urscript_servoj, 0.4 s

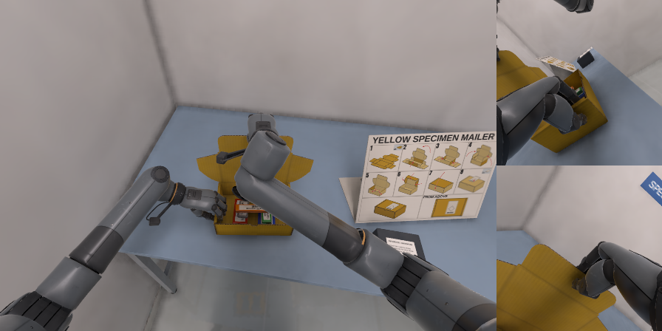R joints 27 20 -48 108 -19 -76 61, 602 -21 1064, 41 -2 -91, 91 -1 41, 0, tips 17 37 123, 24 51 125, 6 52 123, -13 53 121. L joints 13 29 -22 88 86 -71 -78, 484 100 841, 0 -34 -94, 0 94 -34, 4, tips 17 -35 123, 24 -56 125, 6 -56 125, -14 -59 120. Torso joints 769. Base. Head 0 50. Camera 128 0 1519, 64 0 -77, 0 -100 0
servoj([0.4717, 0.3506, -0.8332, 1.8769, -0.3317, -1.3309, 1.0658]) # right
rq_move(255) # right
set_thumb([0.017, 0.037, 0.123]) # right
set_index([0.024, 0.051, 0.125]) # right
set_middle([0.006, 0.052, 0.123]) # right
set_ring([-0.013, 0.053, 0.121]) # right
servoj([0.2297, 0.4979, -0.3896, 1.5377, 1.5057, -1.2436, -1.3548]) # left
rq_move(244) # left
set_thumb([0.017, -0.035, 0.123]) # left
set_index([0.024, -0.056, 0.125]) # left
set_middle([0.006, -0.056, 0.125]) # left
set_ring([-0.014, -0.059, 0.120]) # left
set_torso([0.769])
set_base([0.000, 0.000, 0.0000])
set_head([0.0011, 0.8725])

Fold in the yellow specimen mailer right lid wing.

servoj([0.4720, 0.3504, -0.8334, 1.8769, -0.3359, -1.3299, 1.0677]) # right
set_thumb([0.021, 0.062, 0.111]) # right
set_index([0.023, 0.034, 0.117]) # right
set_middle([0.006, 0.046, 0.121]) # right
set_ring([-0.013, 0.049, 0.119]) # right
servoj([0.2276, 0.4954, -0.3896, 1.5319, 1.5072, -1.2415, -1.3622]) # left
rq_move(255) # left
set_thumb([0.020, -0.060, 0.113]) # left
set_index([0.023, -0.040, 0.118]) # left
set_middle([0.006, -0.047, 0.121]) # left
set_ring([-0.014, -0.057, 0.120]) # left
set_base([0.000, 0.000, -0.0002])
